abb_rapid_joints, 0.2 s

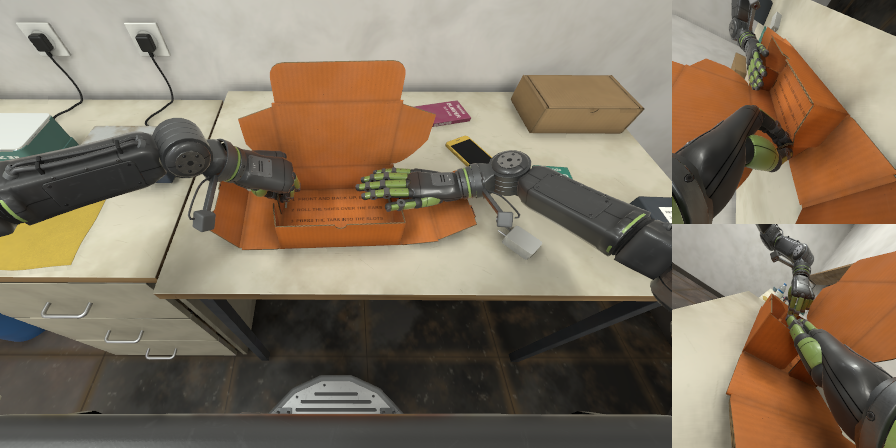R joints 55 48 -72 79 140 -56 -88, 474 -128 5, -2 50 -86, 7 86 50, 27, tips 53 106 72, 27 143 97, 4 154 102, -18 144 97, -40 123 85. L joints 76 51 -88 108 79 -42 -34, 490 114 49, 38 2 -93, -9 100 -1, 0, tips 14 -40 124, 21 -50 124, 6 -52 123, -10 -43 56, -22 -42 51. Torso joints 410. Base. Head 0 55. Camera 92 0 518, 57 0 -82, 0 -100 0
T_ROB_R: MoveAbsJ [55.0,48.0,-72.1,79.2,140.0,-56.0,-87.5], vmax, fine, tool0;
T_ROB_R: g_MoveTo 27.0;
T_ROB_R: Set_thumb [53.1,106.4,71.7];
T_ROB_R: Set_index [26.7,143.1,96.7];
T_ROB_R: Set_middle [4.3,153.6,102.1];
T_ROB_R: Set_ring [-17.7,144.5,97.2];
T_ROB_R: Set_little [-40.0,122.8,85.1];
T_ROB_L: MoveAbsJ [75.6,50.7,-87.6,108.3,79.1,-41.6,-34.3], vmax, fine, tool0;
T_ROB_L: g_MoveTo 0.0;
T_ROB_L: Set_thumb [13.7,-39.6,123.7];
T_ROB_L: Set_index [21.1,-50.5,123.8];
T_ROB_L: Set_middle [6.5,-52.2,123.4];
T_ROB_L: Set_ring [-9.6,-42.7,56.1];
T_ROB_L: Set_little [-21.8,-41.7,51.2];
Set_torso [410.0];
Set_base [0.0,0.0,0.0];
Set_head [0.0,55.0];

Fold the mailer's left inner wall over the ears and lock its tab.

T_ROB_R: MoveAbsJ [54.0,47.7,-72.3,78.8,139.5,-55.6,-88.4], vmax, fine, tool0;
T_ROB_R: g_MoveTo 31.0;
T_ROB_R: Set_thumb [57.1,101.4,76.7];
T_ROB_R: Set_index [26.6,143.1,96.6];
T_ROB_R: Set_middle [4.1,153.1,102.3];
T_ROB_R: Set_ring [-17.6,144.0,97.7];
T_ROB_R: Set_little [-40.1,122.7,84.8];
T_ROB_L: MoveAbsJ [75.3,50.5,-87.8,107.8,79.4,-41.5,-34.8], vmax, fine, tool0;
T_ROB_L: Set_thumb [24.0,-72.6,106.7];
T_ROB_L: Set_index [19.3,-33.6,115.0];
T_ROB_L: Set_middle [4.4,-35.8,113.0];
T_ROB_L: Set_ring [-9.7,-43.0,56.0];
T_ROB_L: Set_little [-21.5,-41.7,51.2];
Set_base [-0.2,0.0,0.0];
Set_head [-0.1,54.9];
